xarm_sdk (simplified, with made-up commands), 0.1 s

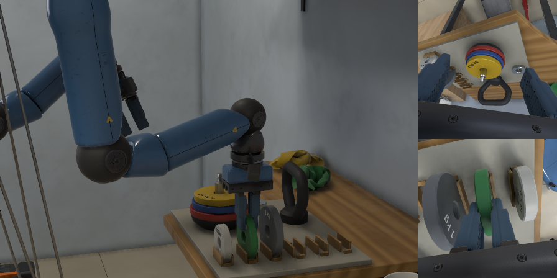R 425 -284 91, 0 0 -100, -87 50 0, 16. L 439 91 238, 17 -41 -90, 89 45 -3, 94. Base. Camera -609 -1187 580, 70 68 -22, 70 -72 -1
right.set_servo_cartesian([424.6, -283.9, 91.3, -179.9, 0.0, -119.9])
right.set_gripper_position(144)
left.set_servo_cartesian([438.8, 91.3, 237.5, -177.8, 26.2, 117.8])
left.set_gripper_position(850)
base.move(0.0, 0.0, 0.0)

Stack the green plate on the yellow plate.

right.set_servo_cartesian([424.1, -283.4, 94.1, -180.0, 0.1, -119.9])
right.set_gripper_position(0)
left.set_servo_cartesian([438.7, 91.4, 237.6, -177.8, 26.2, 117.8])
base.move(-0.2, 0.0, 0.0)
